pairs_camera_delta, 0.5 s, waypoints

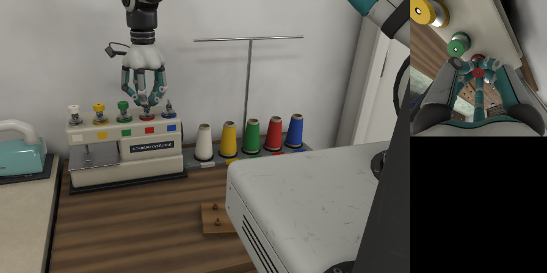R -155 -96 872, -2 90 44, 96 -10 26, 20, tips 0 -18 146, 16 -9 146, 13 11 146, -9 16 146, -18 -3 146. Base. Camera 524, 2 -90 -44

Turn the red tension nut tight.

position x=+1 y=+0 z=-1 rotation rx=-0.8 ry=+29.5 rz=+14.3 grip=-15 thumb thumb_x=+0 thumb_y=+14 thumb_z=-8 index index_x=-18 index_y=+15 index_z=-13 middle middle_x=-19 middle_y=-12 middle_z=-12 ring ring_x=+5 ring_y=-21 ring_z=-11 little little_x=+23 little_y=-4 little_z=-12 | base forward=+0 left=+0 turn_left=+0.0
